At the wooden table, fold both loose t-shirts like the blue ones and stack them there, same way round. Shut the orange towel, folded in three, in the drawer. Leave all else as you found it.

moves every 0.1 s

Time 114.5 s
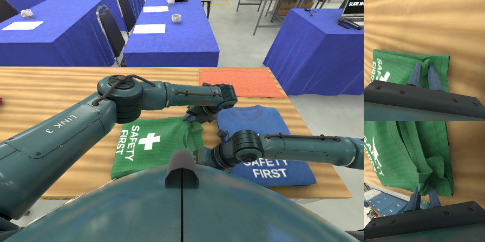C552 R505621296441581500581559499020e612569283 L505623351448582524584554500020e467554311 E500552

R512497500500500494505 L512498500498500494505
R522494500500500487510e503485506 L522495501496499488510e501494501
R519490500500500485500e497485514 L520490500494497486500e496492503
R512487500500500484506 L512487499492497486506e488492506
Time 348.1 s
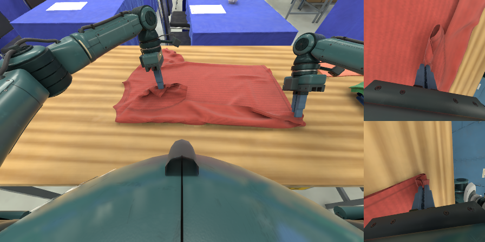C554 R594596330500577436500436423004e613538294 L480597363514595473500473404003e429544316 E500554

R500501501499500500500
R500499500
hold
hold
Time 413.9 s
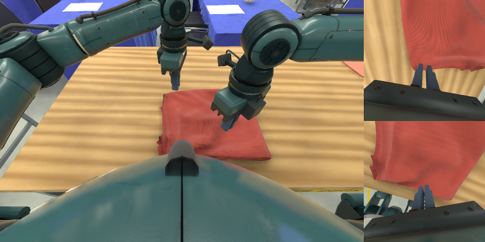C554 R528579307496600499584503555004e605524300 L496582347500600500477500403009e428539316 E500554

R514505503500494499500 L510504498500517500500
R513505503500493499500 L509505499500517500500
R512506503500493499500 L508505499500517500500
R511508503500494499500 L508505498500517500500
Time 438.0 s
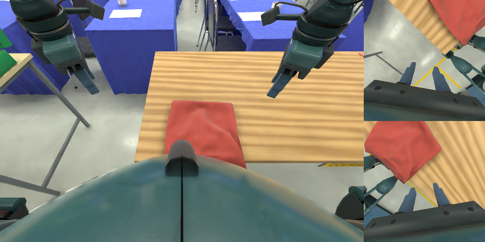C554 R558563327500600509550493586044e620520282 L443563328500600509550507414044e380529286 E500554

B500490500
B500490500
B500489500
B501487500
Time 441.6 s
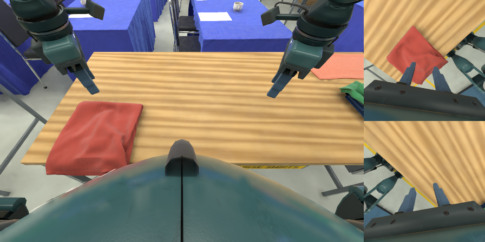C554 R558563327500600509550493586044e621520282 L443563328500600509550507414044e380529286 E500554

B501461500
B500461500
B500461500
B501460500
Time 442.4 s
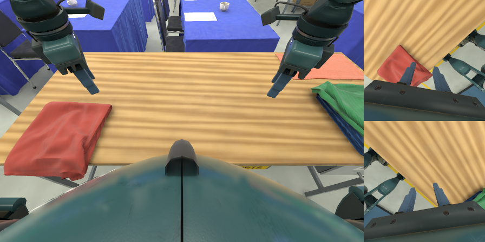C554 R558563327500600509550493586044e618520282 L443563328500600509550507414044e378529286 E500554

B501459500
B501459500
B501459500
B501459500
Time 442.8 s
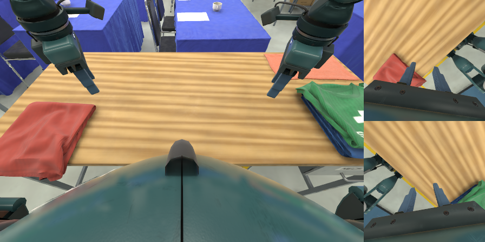C554 R558563327500600509550493586044e618520282 L443563328500600509550507414044e378529286 E500554

B501459501
B500458501
B500458500
B501459500
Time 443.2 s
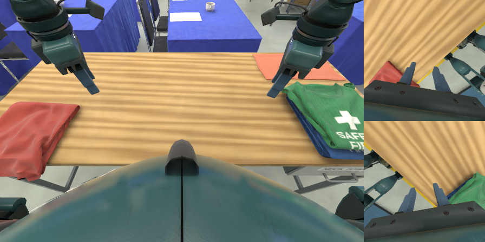C554 R558563327500600509550493586044e618520282 L443563328500600509550508414044e378529286 E500554

B501459500
B501459500
B501459500
B501460500
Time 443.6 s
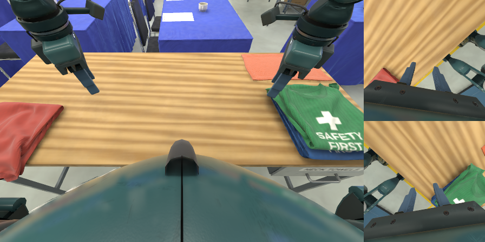C554 R558563327500600509550493586044e621520282 L443563328500600509550508414044e380529286 E500554

B500460500
B500460500
B501460500
B501460500
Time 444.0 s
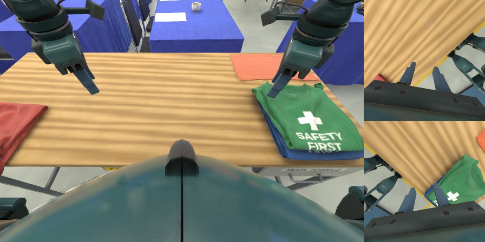C554 R558563327500600509550493586044e618520282 L443563328500600509550508414044e378529286 E500554

B501461500
B501461500
B501461500
B500462501
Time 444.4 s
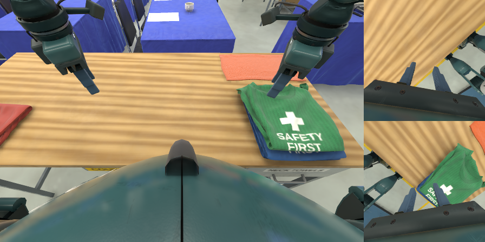C554 R558563327500600509550493586044e618520282 L443563328500600509550507414044e378529286 E500554

B500462501
B501463500
B501463500
B501464500
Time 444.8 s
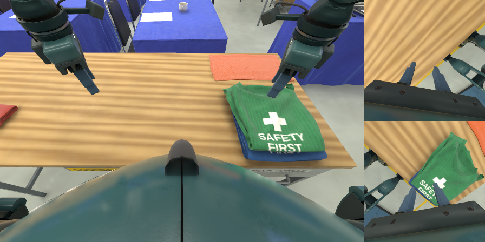C554 R558563327500600509550493586044e619520282 L443563328500600509550507414044e378529286 E500554

B500464500
B500465500
B501465500
B501466500
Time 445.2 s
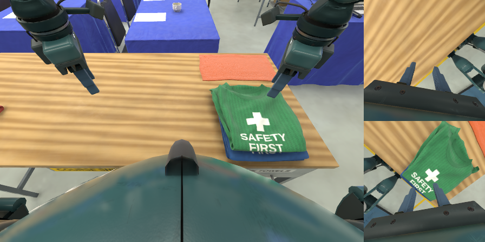C554 R558563327500600509550493586044e619520282 L443563328500600509550508414044e378529286 E500554

B500467500
B500468500
B501468500
B501469500
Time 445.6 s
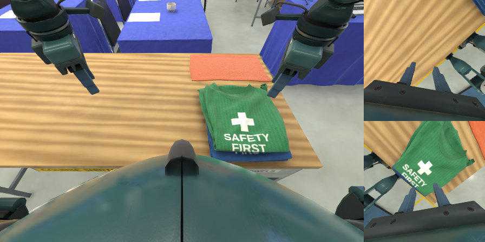C554 R558563327500600509550493586044e619520282 L443563328500600509550507414044e378529286 E500554

B501469500
B500470500
B500471500
B500472500
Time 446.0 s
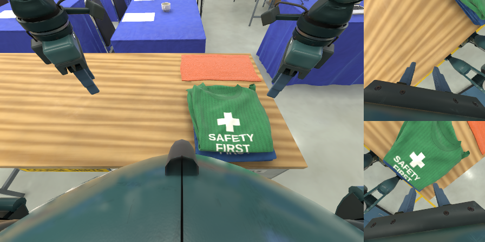C554 R558563327500600509550493586044e619520282 L443563328500600509550508414044e378529286 E500554

B501473501
B501474501
B501475500
B500475500
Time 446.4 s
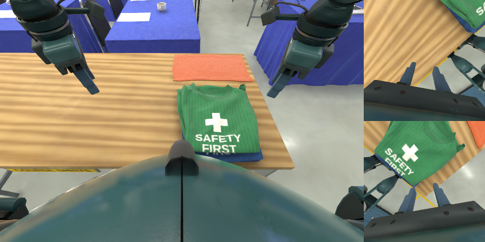C554 R558563327500600509550493586044e619520282 L443563328500600509550507414044e379529286 E500554

B500476500
B500477500
B500479500
B500480500
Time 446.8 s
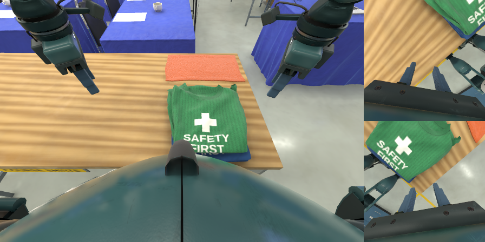C554 R558563327500600509550493586044e620520282 L443563328500600509550507414044e380529286 E500554

B501480500
B501481500
B500482500
B500483500
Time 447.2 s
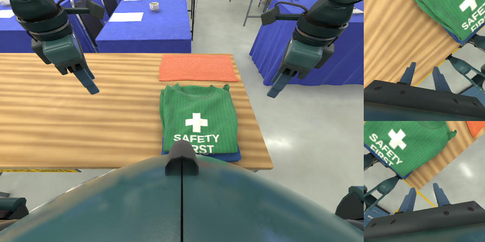C554 R558563327500600509550493586044e620520282 L443563328500600509550507414044e380529286 E500554

B500484500
B500485500
B500486500
B501488500
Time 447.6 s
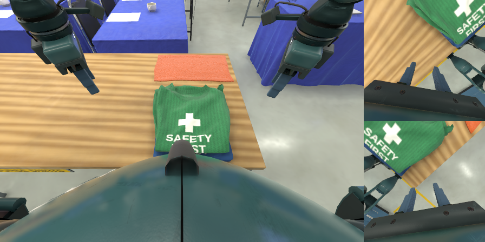C554 R558563327500600509550493586044e620520282 L443563328500600509550508414044e379529286 E500554

B501489500
B500489500
B500490500
B500492500
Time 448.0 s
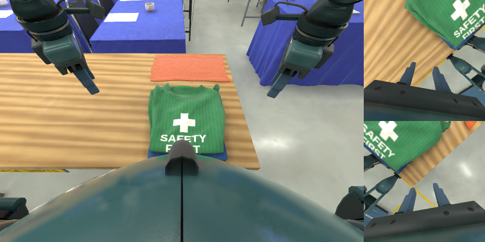C554 R558563327500600509550493586044e620520282 L443563328500600509550508414044e379529286 E500554

B500493500
B500494500
B500495500
B500496500
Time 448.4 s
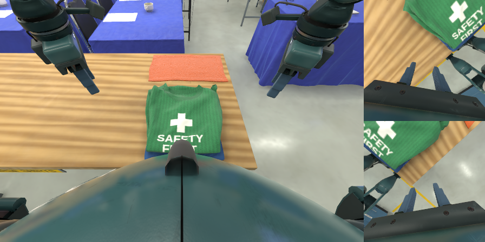C554 R558563327500600509550493586044e620520282 L443563328500600509550508414044e380529286 E500554

hold
B500499500
hold
hold
hold
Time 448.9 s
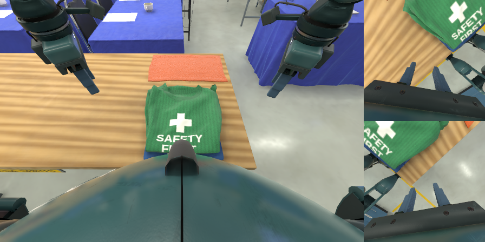C554 R558563327500600509550493586044e621520282 L443563328500600509550507414044e380529286 E500554

B506499500
B518498501
B529498502
B530498502
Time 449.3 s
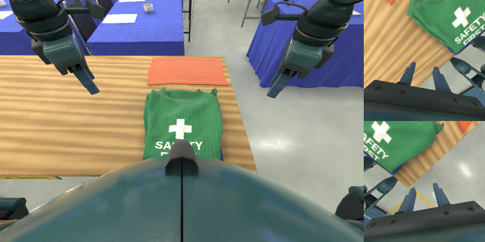C554 R558563327500600509550492586044e621520282 L443563328500600509550508414044e380529286 E500554

B519498501
hold
hold
hold
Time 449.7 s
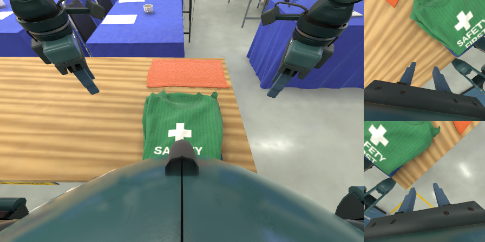C554 R558563327500600509550493586044e621520282 L443563328500600509550508414044e380529287 E500554

hold
hold
hold
R500505511498505504500 L498505511498495495500
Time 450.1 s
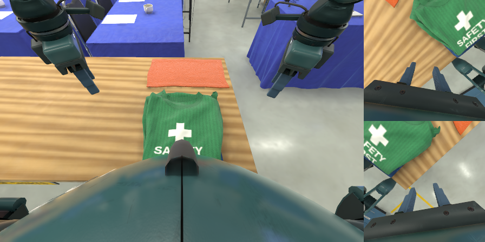C554 R558563327500600509550493586044e621520282 L443563328500600509550508414044e380529286 E500554

R500510522497510509500 L497511522497490491500
R500513526496512511500 L497514526496488490500
R500513524497512510500 L498513525496488489500
R499512523497512510500 L498512523497489489500
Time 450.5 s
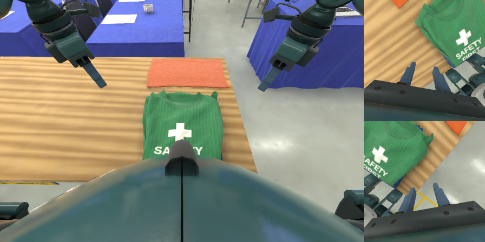C554 R558568339485599504566507575044e620524284 L441569339516599504565492424044e380533286 E500554

R499512522497512511500 L498512522497489489500
R499513520497511511500 L499513521496488489500
R500513519497511510500 L500513520496488490500
R499512517497512510500 L500512518497488490500
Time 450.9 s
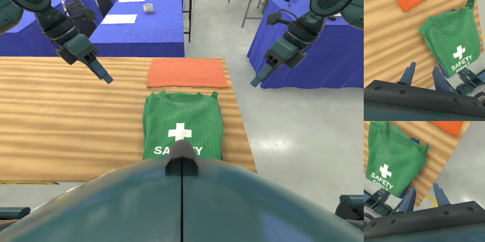C554 R557574348469595503575523562044e619528285 L441575348531595502575477438044e380537287 E500554

R499512515497512510500 L500512517497488489500
R499513512496512510500 L500513515497489489500
R499514511496511511500 L500513513496489490500
R499514509495510511500e502507497 L500513511495490489500
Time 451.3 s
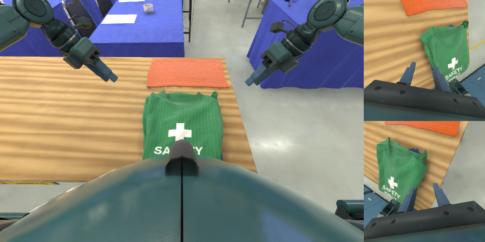C554 R557579353456590503579537548044e620532286 L441580354543590503579463451044e380541287 E500554

R498513507494509511500 L501513510494491488500
R497512506493508511500 L503513510493492488500
R495513506493508512500 L504513510493493488500
R495514505493508512500 L505513509492493488500e505509504
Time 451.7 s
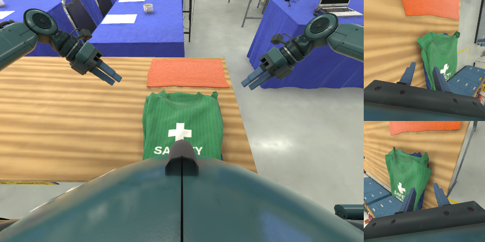C554 R555585356440580501576557531044e619536286 L442586359561580500575443468044e382546287 E500554

R494514504492507512500 L506514508492493488500e506509506
R493514504492507512500 L508514508492493488500
R492515505492507512500 L509514507492493488500
R491514504492507512500 L510513506492493488500
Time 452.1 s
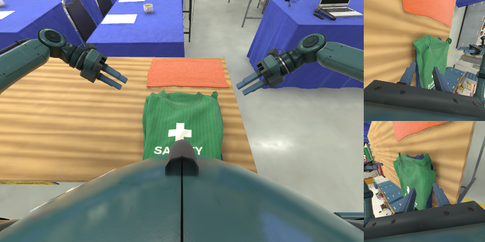C554 R552592358426567498566573516044e618542288 L445593362574567498566427484044e385551290 E500554

R491514502492508512500 L510513505492493488500
R491515501493508512500 L511514504492493488500
R492514501493507511500 L510513503493493489500
R495509501495504507500 L506508501495495494500
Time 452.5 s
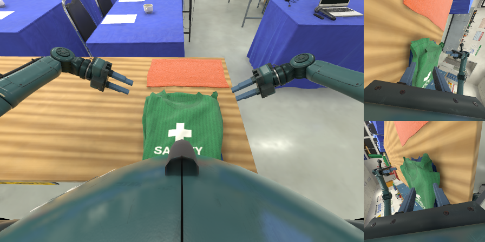C554 R549598358416554500554584500044e616550288 L450599363584554499554416499044e388558290 E500554

L502502500498498498500
hold
hold
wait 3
R500499499
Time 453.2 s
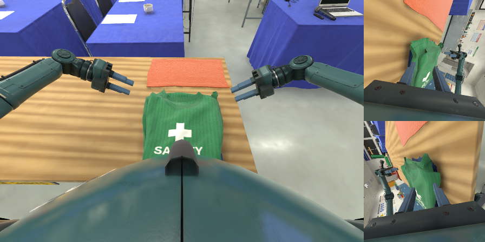C554 R549598358415553500553585500044e616550288 L450599363585553500553415500044e388559290 E500554

hold
hold
hold
R496498501505495496500 L503498501504505504500
R493496502509491493500 L506496501509509507500
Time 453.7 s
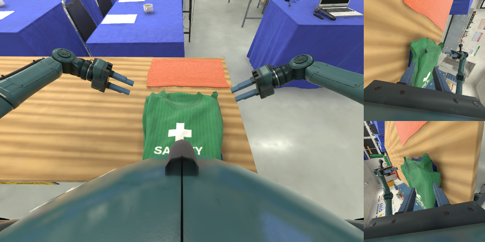C554 R548597358417555499555583504044e616550288 L450598363583555499555417497044e388558291 E500554

R492495503510489492500 L508495501510510508500
R493495503510489491500 L508496500509510509500
R492495503510489491500e493487511 L508496501509510509500
R493495502510489492500e494488509 L507496501510510509500
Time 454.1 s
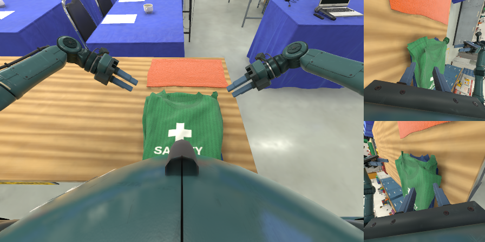C554 R544595360425566496563573526044e613546293 L454596364575566495563426476044e390555294 E500554

R493496503510489492500 L507496501510510509500
R493497503510489492500 L508497501509510509500
R492497503510489491500 L507498501509510508500
R493498502510490491500 L507498501510510508500
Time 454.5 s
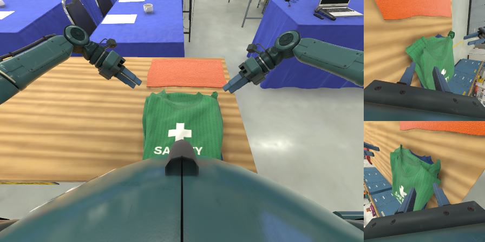C554 R541594361435576495565559547044e610542296 L457595364565576495566440456044e393552297 E500554

R493498502510490492500 L507498501510510509500
R493498502509489492500 L507499501509510509500e504490505
R493498503509489491500 L507499501509510509500
R493499503510489491500 L507500501509510508500
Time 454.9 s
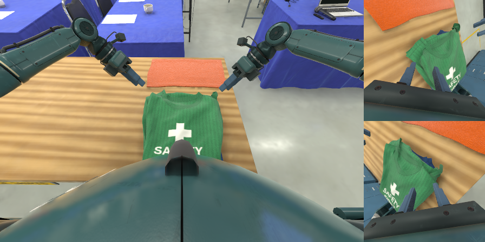C554 R538593362446584497563543565044e607539299 L460594365554584497565457438044e395548300 E500554

R493500502509489492500 L507500500508511508500
R493500502507488492500 L506500501507511508500
R493500502505486492500 L506501501506512508500
R494501502504485492500 L507502501504513508500
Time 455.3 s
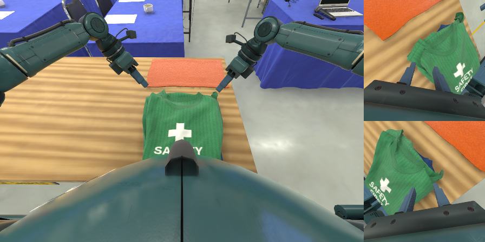C554 R535593363458591498553527580044e603537303 L463594365543590498557472423044e398546303 E500554

R494502502504486492500e485493511 L507501501503513508500
R494501502504486493500e484492511 L507502501503513508500
R493501502503485492500 L506503501504513509500
R493503502503485492500 L506503501504513508500
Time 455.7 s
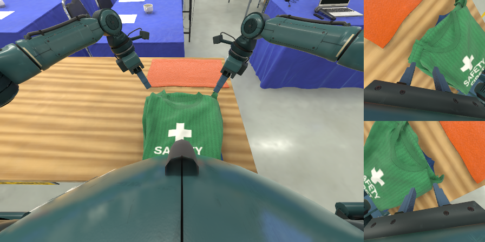C554 R532593363470595495537516592044e596534307 L466595366530595495543482412044e405544307 E500554

R494503502504486492500 L506504501504513508500
R494503502504486492500 L506504501503513508500
R494503502503486492500 L506504501503513508500
R494504502503485492500 L506505501504513508500e513493507
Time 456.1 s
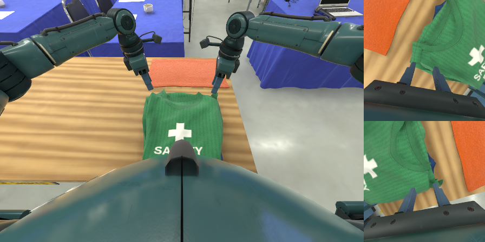C554 R529595364483598495517508598044e589533311 L469597366517598495526491404044e411542311 E500554

R493505502504485492500 L506506501504513508500
R493505502504486492500 L506506501504513508500
R494505502503486493500 L505507501503513508500
R495505502503486493500e487495504 L505506501503513508500
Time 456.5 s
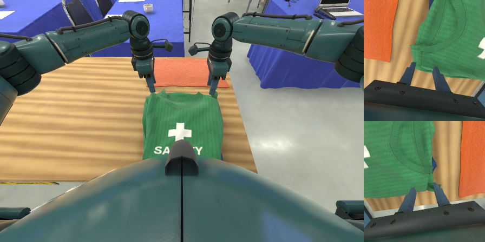C554 R526597365496600498496502600044e582532314 L471599366505600499506498400044e416540313 E500554

R497504501502491495500 L504504501502508505500
hold
hold
hold
R500501499 L500501499
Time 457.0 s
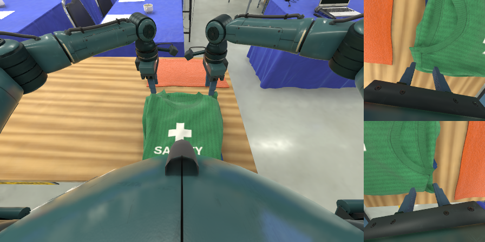C554 R525598365500600500488500599044e580531314 L472600367500600500499500400044e418540314 E500554

R500504499 L499503499
R500505499 L499505499
R501506499 L499505499
R501506499 L499505499
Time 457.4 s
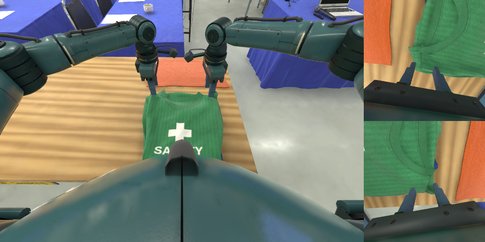C554 R525600365500600500488500599044e580532314 L472602366500600500499500400044e418541313 E500554

R501505499 L499505499
R500505500 L500506499
R500506500 L500506500
R500506499 L499505500
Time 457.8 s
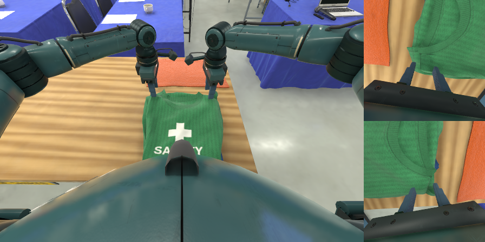C554 R525602365500600500488500599044e580534314 L472604366500600500499500400044e418542313 E500554

R500505499 L499504499
R500505499 L499505499
R501506499 L499505499
R501506499 L499505499
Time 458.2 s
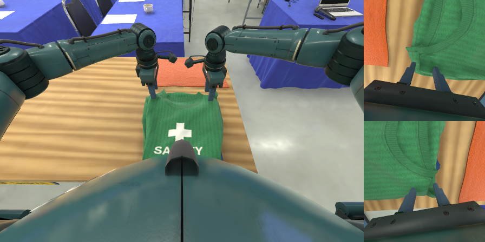C554 R525605364500600500488500599044e580535314 L471606366500600500499500400044e417543313 E500554

R501505499 L499505499
R500505499 L499506499
R500506499 L500505499
R500506499 L500505499
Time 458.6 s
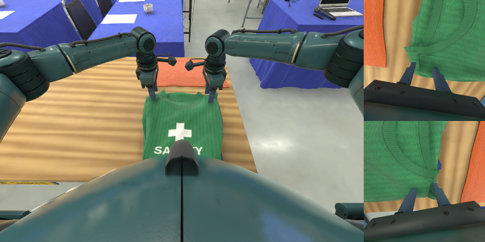C554 R526607364500600500488500599044e580536314 L471608365500600500499500400044e417545313 E500554

R500505499500501501500 L499505499500499500500
R501505499 L499505499
R501505499500500500500 L500505500
R500505499 L500505500
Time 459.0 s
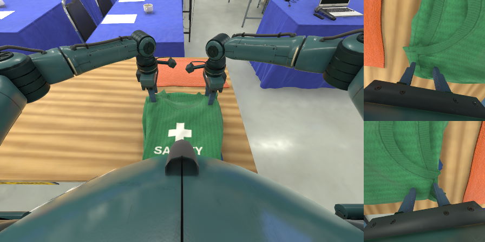C554 R526610363499600500489500599044e581537314 L471611365500600500500500400044e417546313 E500554

hold
R500502500
hold
hold
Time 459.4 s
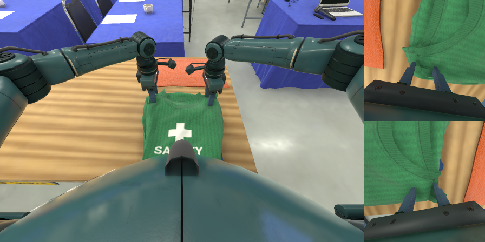C554 R526611363500600500488500599044e581538314 L471611365500600500500500400044e417546313 E500554

hold
L500501499
R500501500
R500502500 L499502499
R500503500 L499502499
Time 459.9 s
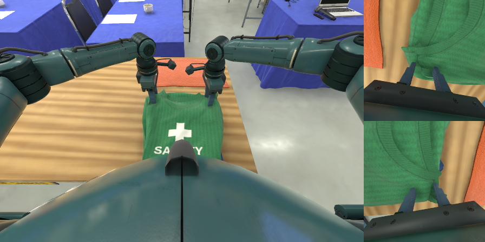C554 R526611363500600500489500599044e581538314 L470612364500600500500500400044e416546312 E500554

R501503500 L500502498
R501503499500500500497 L500502499
L500502499
R500502500500500499492 L500501499500500500490
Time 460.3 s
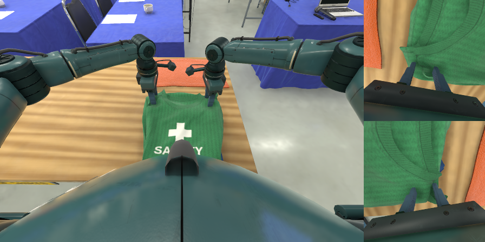C554 R526612363500600500489500599037e581539314 L470613364500600500500500400044e416547312 E500554

R500502499 L500501498
R500502498500500500492 L500501498499500500485
R501502498
R501502498500500500490 L501500499500500500490
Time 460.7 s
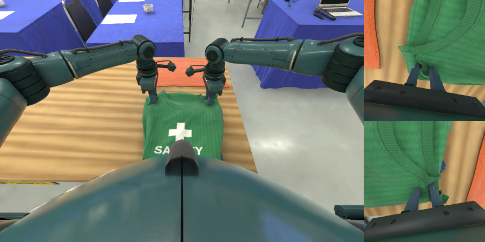C554 R526612362500600500489500599022e581539314 L470613363500600499500499400021e416547312 E500554

R500502498 L500500498
R500501498500500500491 L500501498500500500492
R501501498500500500493 L500501498
R501502499501500500495 L500501498500501500495
